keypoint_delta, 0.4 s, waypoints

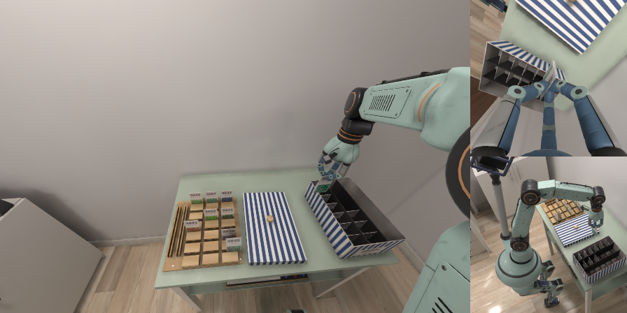R 325 399 379, -1 100 -1, -11 1 99, 0, tips 0 -8 147, 6 4 146, -6 4 146. Base. Camera 622, 0 64 77, 100 0 0

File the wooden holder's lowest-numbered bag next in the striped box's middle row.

R618521498501499500501499500t500509495i493492495m507491494 B500500500
